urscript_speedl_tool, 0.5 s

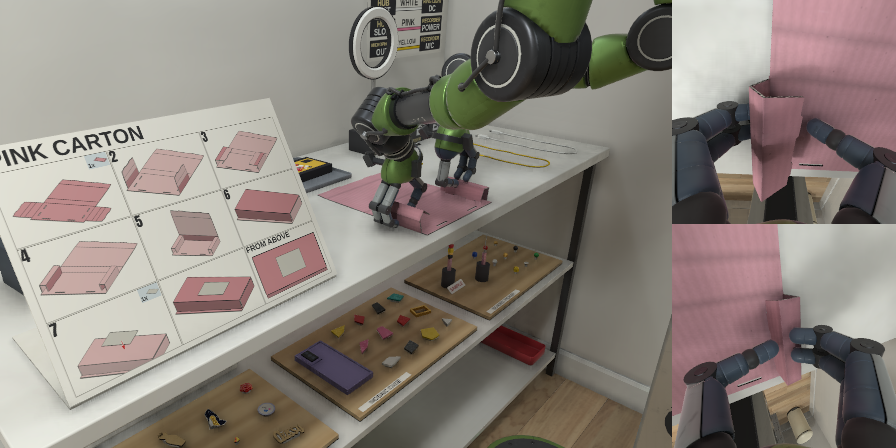R 269 400 1131, 26 93 27, 65 -37 67, 11, tips 0 -14 129, 12 14 131, -12 14 131. L 124 429 989, 1 100 2, 69 -2 72, 42, tips 0 31 128, 12 -28 131, -12 -28 131. Base. Camera 429, 0 40 92, 100 0 0

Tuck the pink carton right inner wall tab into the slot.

speedl(in_tool([0.000, 0.000, 0.004, 0.00, 0.00, 0.00]), a=5) # right
rq_move(234) # right
set_thumb([0.000, 0.000, 0.000]) # right
set_index([0.000, -0.003, -0.002]) # right
set_middle([0.000, -0.001, -0.002]) # right
speedl(in_tool([-0.008, -0.003, 0.012, 0.03, 0.00, 0.00]), a=5) # left
rq_move(169) # left
set_thumb([0.000, 0.000, 0.000]) # left
set_index([0.000, 0.000, 0.000]) # left
set_middle([0.000, 0.000, 0.000]) # left
set_base([0.000, 0.000, 0.000])
